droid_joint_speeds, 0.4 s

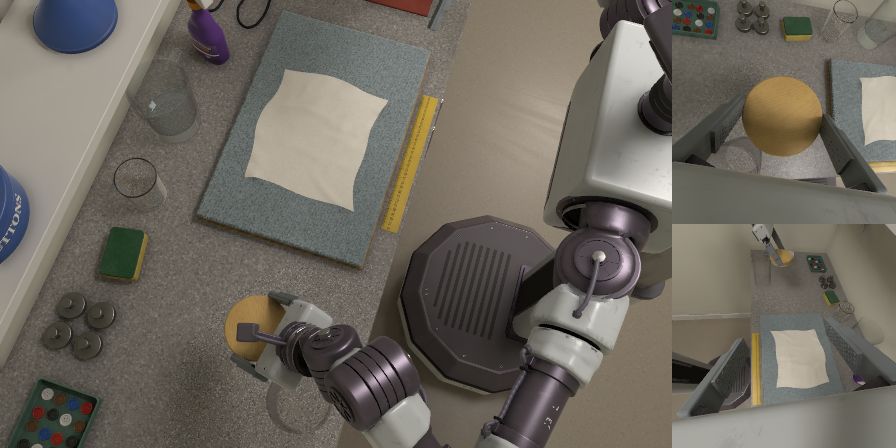R joints 106 54 -57 121 -64 32 -96, 431 -80 1306, 16 78 -60, 95 4 31, 104. L joints 73 81 -43 122 -83 -5 -61, 495 403 1123, 60 -12 -79, -19 -98 1, 97. Torso joints 761. Camera 339 498 2045, 10 -30 -95, -95 -31 0

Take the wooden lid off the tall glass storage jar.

[0.00, 0.00, -0.02, -0.01, 0.01, 0.00, -0.01, 0.00, 0.62, -0.52, -0.96, -0.13, 0.07, -0.48, 0.55, 0.15, 0.000]
